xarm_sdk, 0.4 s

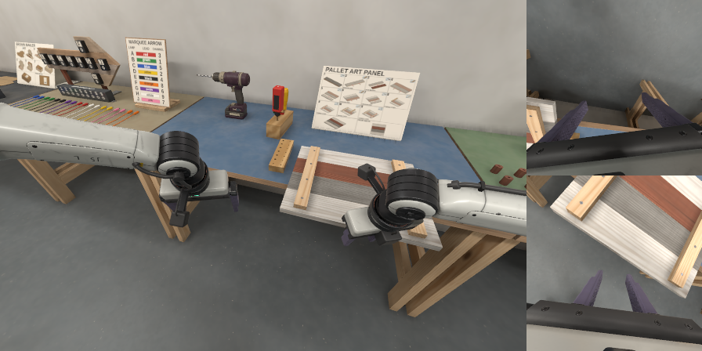R 462 -243 50, 33 -9 -94, 11 -99 13, 54. L 528 143 87, 38 4 -93, -11 99 0, 128. Base. Head 0 40. Camera 155 0 516, 77 0 -64, 0 -100 0
right.set_servo_cartesian([461.5, -242.8, 50.4, 172.3, -18.3, 8.6])
right.set_gripper_position(361)
left.set_servo_cartesian([527.7, 143.0, 87.1, -179.7, 22.3, -173.4])
left.set_gripper_position(848)
base.move(0.0, 0.0, 0.0)
head.move(-0.1, 40.0)

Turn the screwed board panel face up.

right.set_servo_cartesian([468.6, -275.3, 34.8, 160.7, -26.8, 23.7])
left.set_servo_cartesian([527.8, 142.9, 86.9, -179.9, 22.2, -173.4])
left.set_gripper_position(850)
base.move(0.1, 0.0, 0.0)
